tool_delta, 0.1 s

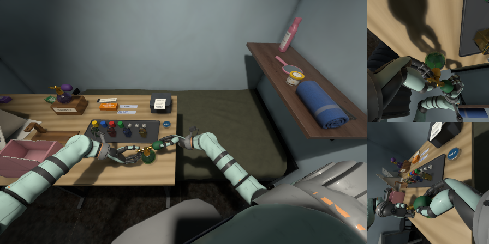R -89 559 332, -92 -5 -40, -36 57 74, 28, tips 14 16 105, 17 57 105, 4 57 105. L -179 558 295, 93 0 36, -16 -90 41, 16, tips 13 -25 104, 20 -54 105, 5 -54 105. Base. Head -24 48. Camera 651, 2 77 63, 100 -2 0

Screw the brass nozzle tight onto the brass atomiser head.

R500500500500500500485t503527492i499482494m500491496 L499502502501499471499t500499500i500500500m500501500 B500500500 E501500
